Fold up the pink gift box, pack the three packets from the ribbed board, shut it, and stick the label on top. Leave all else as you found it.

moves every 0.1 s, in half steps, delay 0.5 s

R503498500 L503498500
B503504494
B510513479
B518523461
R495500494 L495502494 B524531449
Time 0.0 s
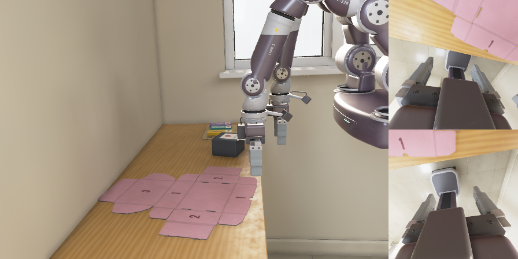C515 R569601584501600500509500600094e590477585 L535599510500600500509500600094e570480502

B526533447
B522528454
B514518469
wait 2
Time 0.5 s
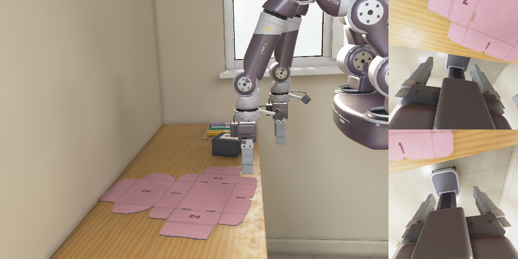C515 R568601584501600500517500599094e589477583 L528598513500600500517500599094e564480502

hold
hold
hold
hold
hold
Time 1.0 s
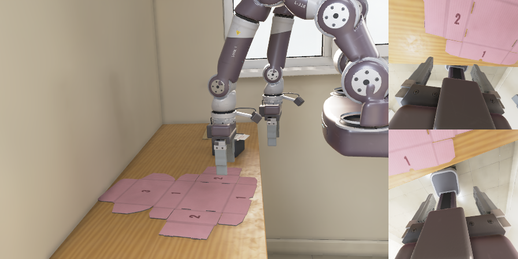C515 R563602582501600500528500596094e585477579 L516599516500600500528500596094e550480502

hold
hold
hold
R487502515500500500491 L488504489500500500491
R469506537500500500472 L472510477500500500472
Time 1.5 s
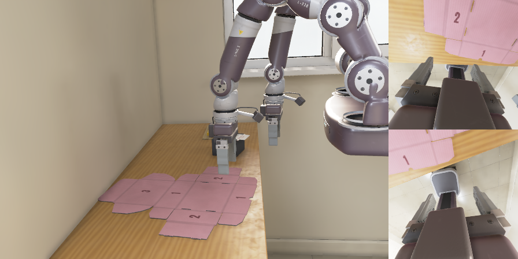C515 R563601583501600500528500596094e585477579 L516599516500600500528500596094e550480502

R447512560503500500500 L454516462
R433516577503500500481 L441520453499500502481
R426516587 L434524445
R423516590503500502481 L432524444497500500480
R425516591 L435524443496500502500
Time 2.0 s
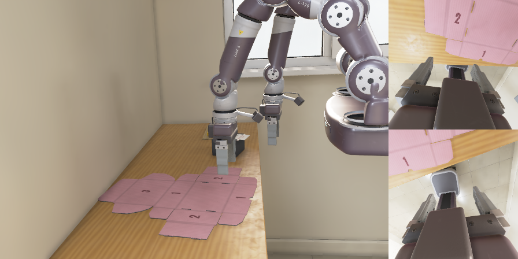C515 R562602585501600500528500596076e585478580 L515599515500600500528500596080e549481502

R425516591504500501481 L433524442496502502482
R424516589 L435524443
R427516585504502501492 L435522446499500502491
R441514569 L447518457
R460508550503500502500 L463512469498500503500
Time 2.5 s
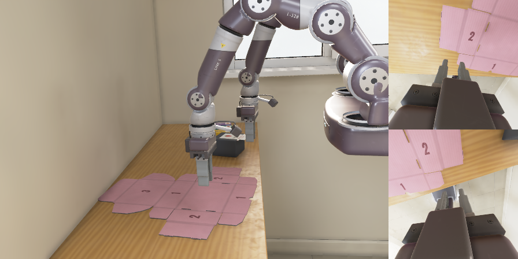C515 R543607606501600500528499596028e575486592 L498605503501600499528500596028e539489495

R480502525 L483504483
R496498509
hold
hold
hold
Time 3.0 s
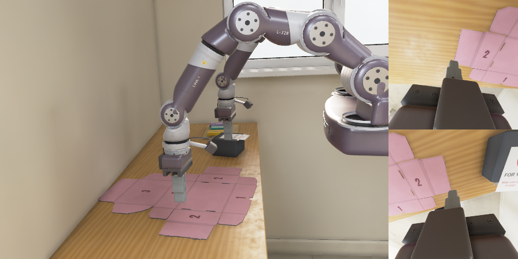C515 R526611626502600502529498596000e566500603 L482611490500600498528502596000e530500487

hold
R501502498 L503502500
R503514500e498518499 L503514500e497518500
R503532500e497536500 L503532500e497536500
R503546500e497548500 L503546500e497550500
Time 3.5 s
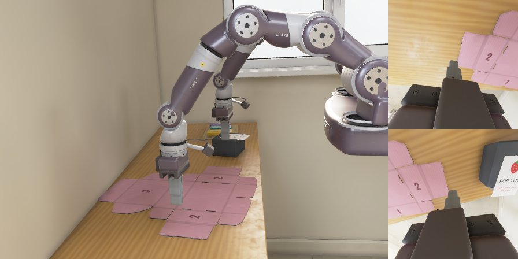C515 R524611629501600502528497596000e565502605 L481612489499600497528503596000e529501486

R501550498e496552502 L500550500e496552499
R501544498e497548500 L500544500e497548500
R503540500e499544502 L501540498e497544500
R503538500e499542502 L503538500e498542499
R503536500e499540502 L503536500e500540500
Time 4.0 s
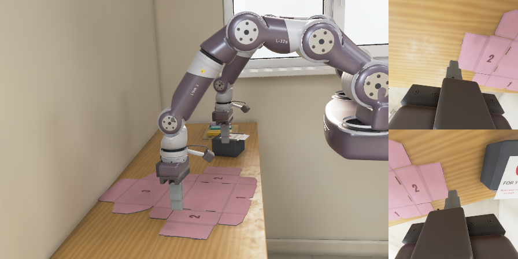C515 R524616629501600503528497596000e565506605 L481617489499600497528503596000e528505486

R503530500e500538500 L503530500e502536501
R500518500e504526498 L503518500e503526500
hold
R503498500
hold
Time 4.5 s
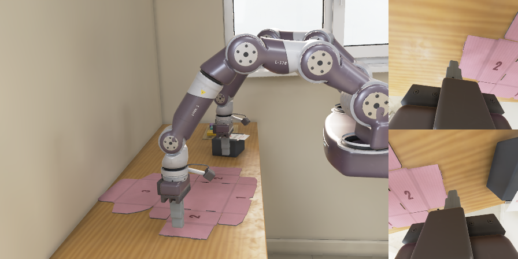C515 R524628628501600503528497596000e565517605 L481629489499600497528503596000e528517486

hold
R501502498
R501512496 L500510503
R499524492 L502522504
R498530489 L503528507
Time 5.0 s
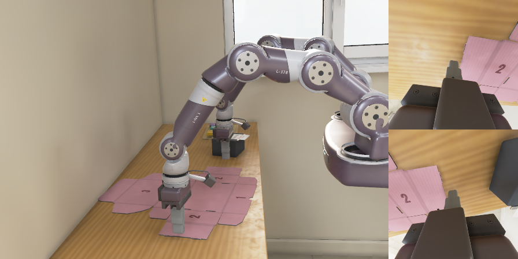C515 R524632629501600503528497596000e565522605 L481632489499600497528503596000e528522486

R497530490 L503526507
R500522493 L504520505
R501512496 L504512505
R502504497 L503506502
hold
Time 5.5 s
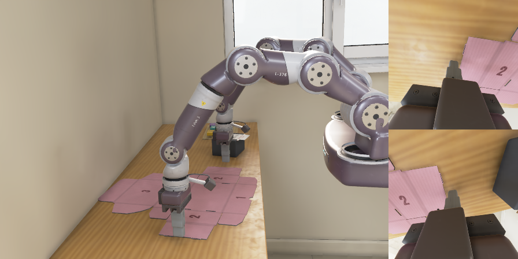C515 R523635627501600503528497596000e564524605 L481635489499600497528503596000e528524487

hold
R498502489 L506500509
R497500480 L508500516
R497500483 L507500515
hold
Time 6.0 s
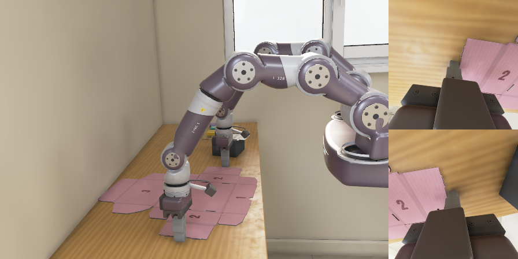C515 R523639626501600503528497596000e563528604 L481639491499600497528503596000e526527488

hold
R500482490 L504480508
R499462487 L506462509
R497450483 L508452516
R495452477 L509454521
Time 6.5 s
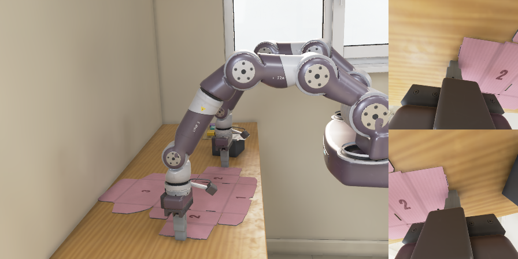C515 R522639625501600503528496596000e562528603 L482639492499600497529504596000e527527489

R493456468 L511456530
R489458460 L514458539
R489466453 L516466546
R490476459 L514476542504500498500
R504494505494500501500 L500494493507500497500
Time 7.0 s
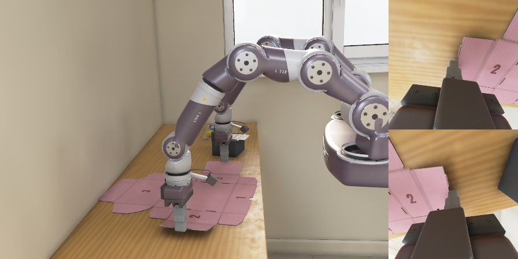C515 R522632623501600504528496596000e564523601 L482632494499600496528504596000e529522489

R519508548492500501500 L490508449507500497500
R528508537 L504508454506500499500
R535502496 L533502484
R551500460 L565500505
R564502442 L586502514
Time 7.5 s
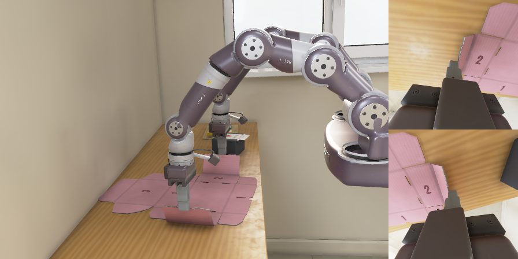C515 R520622615501600503528496596000e565515595 L485622502499600497528503596000e533515494

R565506436 L589506520
R560514437 L585512522
R540530440 L568528529
R521542446 L547540534
R507540459 L527540531
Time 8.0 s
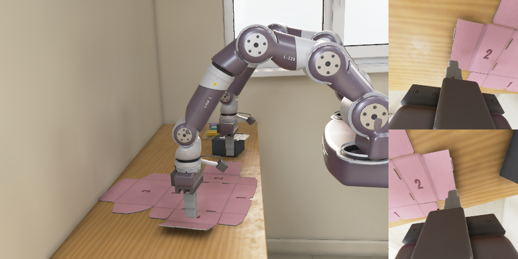C515 R529625616500600500528500596000e569513598 L492624496500600500528500596000e535512489

R501528471 L515530523
R502514484499500502500 L509514511
hold
hold
hold
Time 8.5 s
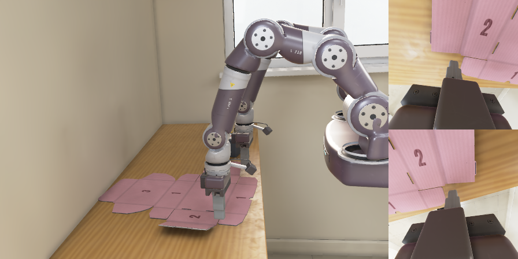C515 R540631601500600501528499596000e571511591 L510631503500600500528500596000e540509495

hold
hold
R500518497 L500518503
R499532494 L499534504
R497528490 L501528508
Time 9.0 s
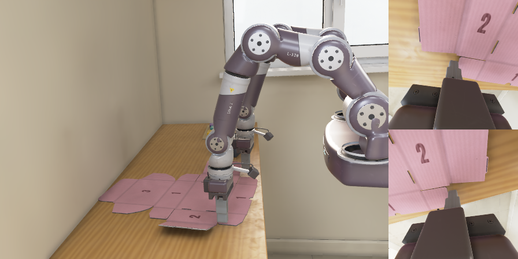C515 R540634598500600500529500596000e569513589 L511634505500600500528500596000e539512497

R498508486 L503508512
R498486486 L506486512
R501470488 L506470509
R498460486 L507460515
R497460480 L509460519
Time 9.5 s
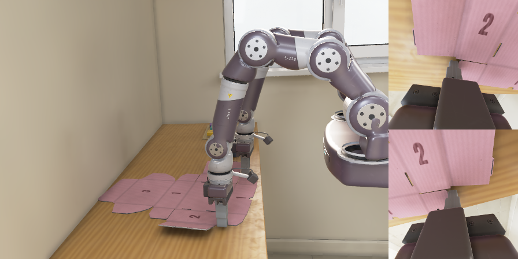C515 R539638598500600500529500596000e567516589 L511638505500600500528500596000e537515498

R495464477 L508464523
R495472477 L508472520
R501496498 L502496501
R508522520 L495522479
R507540525497500500500 L495540477
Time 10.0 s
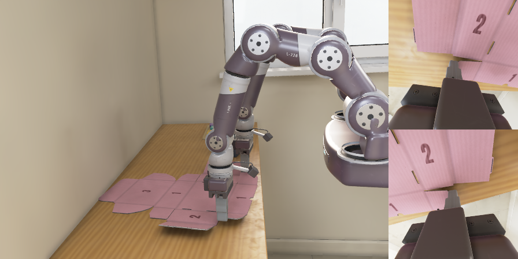C515 R539633596500600501529499596000e568513587 L511633507500600499528501596000e539512499

R506542516 L497540483
R505526506 L500526493
R504508501 L502508497
hold
hold
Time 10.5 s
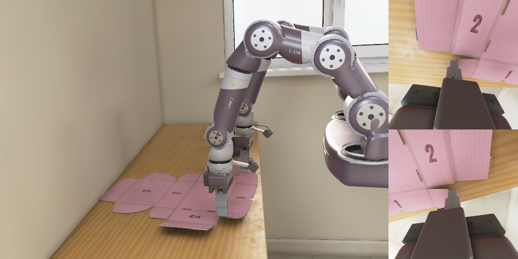C515 R539632596500600500529500596000e570511587 L511632507500600500528500596000e541510499

hold
hold
R500502493497500500500 L504502505501502498500
R502502484494500501500 L507502510506502499500
R501488481484500506500 L510486514516500494500
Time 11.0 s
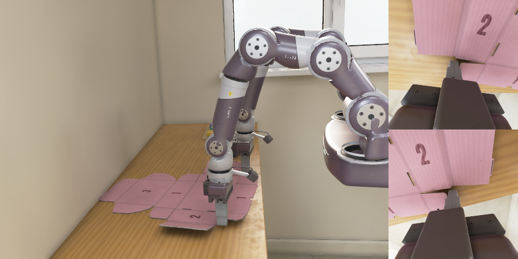C515 R540637597500600500529500596000e568515589 L511637506500600500528500596000e538514498

R499468477471500509500 L510466517529500491500
R496454468462500512500 L513456529538500488500
R491452457459500513500 L514454539543500489500
R487458446469500510500 L516460550533500492500
R482466443484500506500 L515468558517500497500
R483484438497500500500 L519484563500500500500
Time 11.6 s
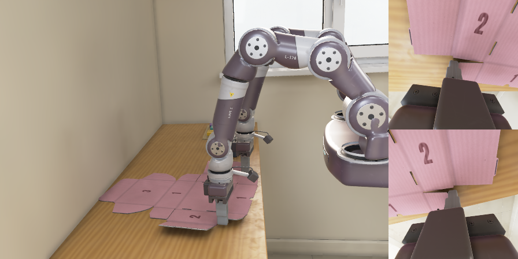C515 R539636596499600495529505596000e568515590 L511636507502600505529495596000e538514497

R484502437508500499500 L521500564490500503500
R482520436515500496500 L520518561487500505500
R483532438515500496500 L520534558485500504500
R486544451513500495500 L515544548485500504500
R490548466512500497500 L510548534488500503500
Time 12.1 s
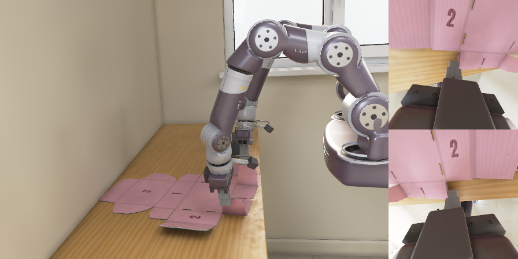C515 R536626584490595469527533590000e574510591 L514626518510594532527467590000e542509492

R494538481 L506538519493500503500
R500520493503500500500 L504520505
R505486506 L500486493
R508462516503500500500 L497462483499500502500
R513442541508500499500 L487442459490500503500
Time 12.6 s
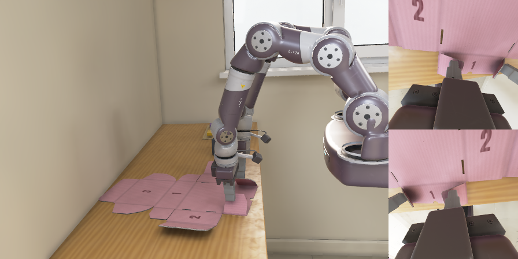C515 R532632569494598480528521594000e567513578 L519632533506598520528479594000e543512508

R522440562518500496500 L485440435482500504500
R523458571522500494500 L482458428478500506500
R518478564522500494500 L479478436478500506500
R502494553516500494500 L474494457485500504500
R480500542 L463500476
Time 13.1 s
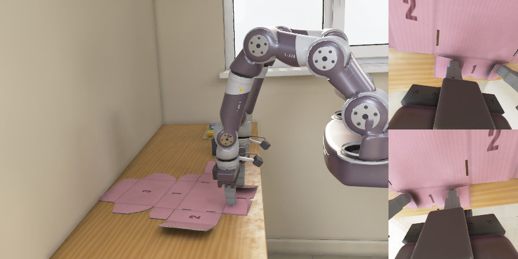C515 R531633568495599484528517594000e566514576 L519633534505599516528483594000e543513510

R455502546 L436502486
R433502556 L414504490
R415506560 L396506497
R405508560 L387506503499500502500
R402508558 L386508505
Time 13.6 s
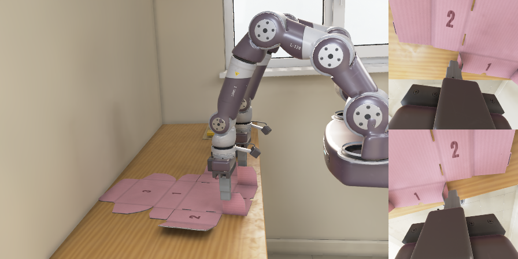C515 R535625584499600499529501596000e570506580 L514625519501600501529499596000e545505505

R403510556 L389510504
R416518553 L400520502
R432528547 L415528498
R453528535 L441530497
R471524523 L464524496
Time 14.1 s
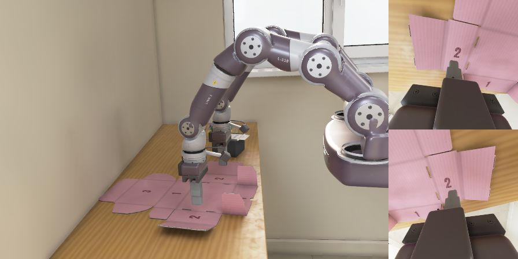C515 R519626596501600500529500596000e561516587 L494626518501600500529499596000e534516503

R487512511 L485512497
L497502498
hold
R503498500
hold
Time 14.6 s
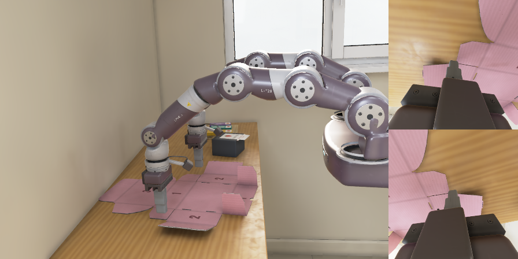C515 R496632610501600499529500596000e552536594 L467632519501600500529500596000e524537502

hold
L503496500
hold
hold
hold
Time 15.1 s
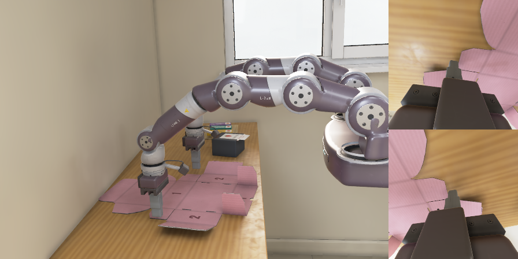C515 R494634612500600500528500596000e551540595 L465634518500600500529500596000e523541502

R505516493500502500500 L504516501
R504532488 L505534503
R502528484 L506530509500502500500
R497508483 L506508512
R499484487 L507484510
R501468488 L507468510
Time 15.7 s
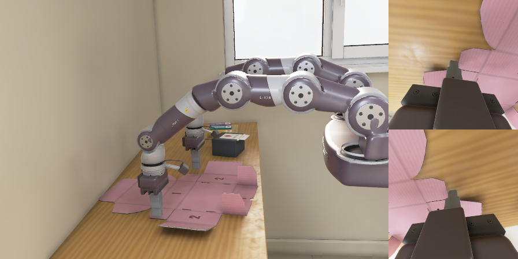C515 R494634612500600500528500596000e551540595 L465634518500600500529500596000e523541502

R499458484 L508458516
R497458480 L509460519
R495462477 L511464523
R495470479 L509472521
R501496498 L503496502
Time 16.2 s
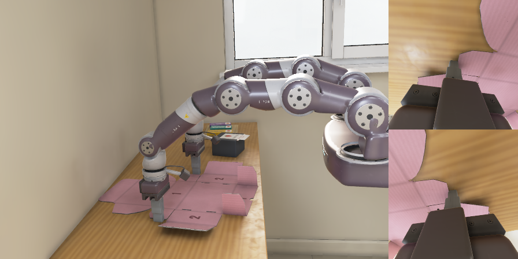C515 R494638609500600500529499596000e550542593 L465638520500600499530500596000e523544503

R509522521 L497522480
R509540526 L495540477
R506542516 L496542482
R505526506 L501526491
hold
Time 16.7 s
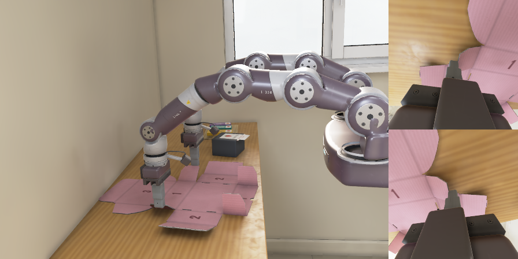C515 R493628606500600501529499596000e551535591 L466628523500600499529501596000e525537505

hold
hold
R500502493498500503500 L505502503502500501500
R499504487495500507500 L507504510508498503500
R498488482483500513500 L511488515520498502500
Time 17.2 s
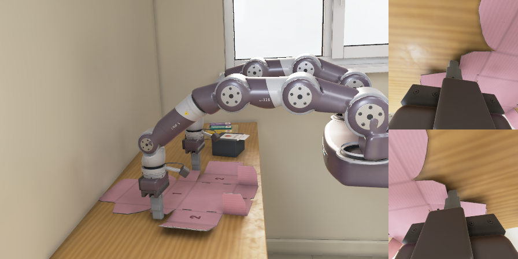C515 R494637610500600500529500596000e551541594 L465637519501600500530500595000e523543502

R497466476470502518500 L512468521536500498500
R494454464462502519500 L514456532543500494500
R490454456461500516500 L517456542540500492500
R487464446473500510500 L520462551527500493500
R484470444487500505500 L518468557514500498500
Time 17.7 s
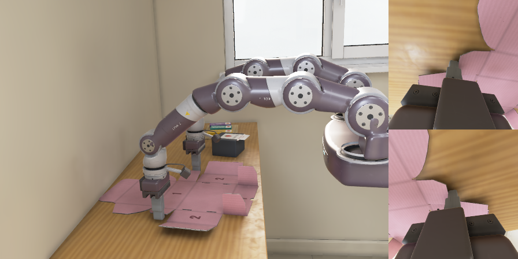C515 R494637609498600498529502596000e551540594 L465637520499600502529498596000e523542502

R484482437502500501500 L520482561500500500500
R485498435510500497500 L525500562489500502500
R484518437515500493500 L523518561483500503500
R483532441516500492500 L518534557483500503500
R487544453513500492500 L515544545484500501500
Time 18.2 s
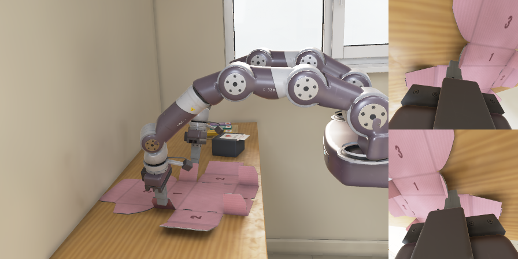C515 R492628600484595472528532591000e555533597 L468628528503595532528469591000e524534497

R490546469510500493500 L510546531487502501500
R497536483 L506536516
R502520494503498500500 L504520505497500500500
R505490503 L502490494
R508464516503500502500 L499466484499500504500
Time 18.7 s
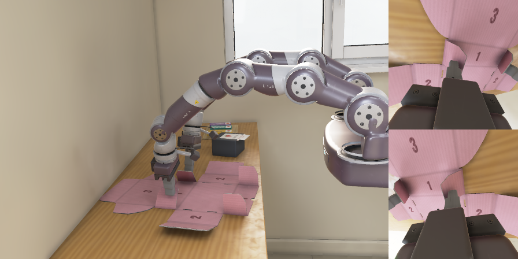C515 R487629584488597480529523593000e551534586 L474629544502597524528477593000e527535509

R512440538511502505500 L491440461495500511500
R520430558518502506500 L486428441488498513510
R513434571522502504500 L482428433482498512506
R498444572520502502500 L481436440479502509500
R469464554511500505500 L497454470483520503509
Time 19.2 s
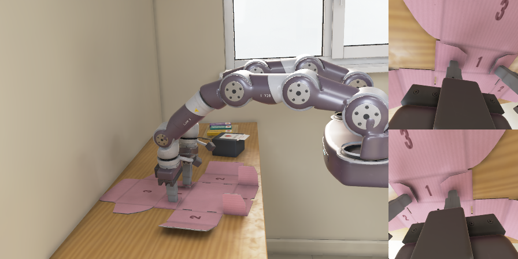C515 R486636580492598485529517594000e548541582 L475636548502599517529483594000e527541514

R446480530502500511500 L518470506490540497524
R443496508496502512500 L547486531496562495500
R449500496495502514500 L566500542500578497539
R460502491493500513500 L577510547504584498500
R468504490495500511500 L579518551507586500540
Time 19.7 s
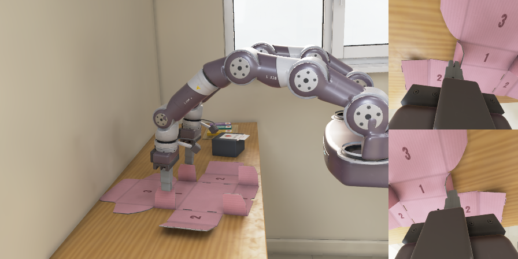C515 R488622593488599497530506595000e553527585 L471622536493599508529494595002e530526509

R482510494497500508500 L577530557515586503522
R492514497500500507500 L575540561520584502528
R498514499 L575546564524582505500
R501512498 L573544562524580505508
R504512498 L562536551519566504500
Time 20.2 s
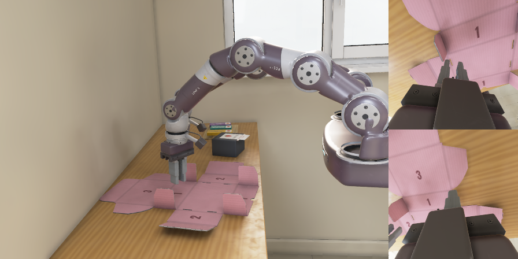C515 R474619598478598497530510595000e550536587 L482618542497600506577498564035e535520513

R504508498 L545526537516550502500
L525512520510526500500
hold
hold
L501498498500500500500
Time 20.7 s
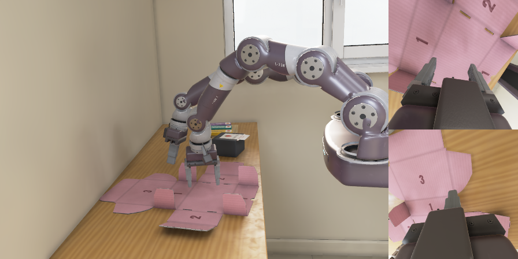C515 R471623597474596495529512595000e549539587 L502628558504597523600498493080e540520519

hold
hold
hold
hold
hold
